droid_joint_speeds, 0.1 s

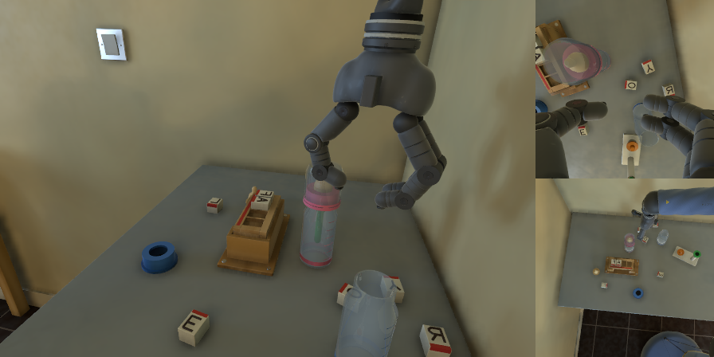R joints -2 126 -21 110 -55 27 -146, 512 -732 182, 0 3 -100, -20 -98 -3, 45, tips 0 -34 158, 15 33 160, -15 33 160. Torso joints 662. Base. Camera 123 -755 365, 85 34 -41, 39 -92 3

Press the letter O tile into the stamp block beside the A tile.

[-0.23, -0.28, -0.06, -0.01, 0.15, -0.36, 0.10, 0.71, 0.000, 0.000, 0.000, 0.000, 0.000, 0.000, 0.000, 0.000, 0.000, 0.000, 0.000, 0.000, 0.00]
